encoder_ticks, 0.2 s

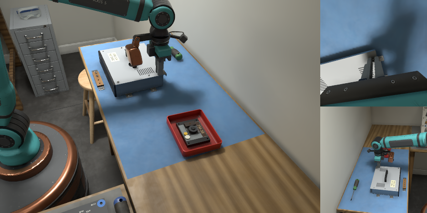R joints 24 5 102 0 73 168, 640 -256 70, 0 -1 -100, -21 -98 1, 8. Camera 195 -957 633, 40 62 -67, 85 -52 3
2318,2100,3209,2044,2882,3963,8

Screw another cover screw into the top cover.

2320,2098,3209,2050,2879,3761,23
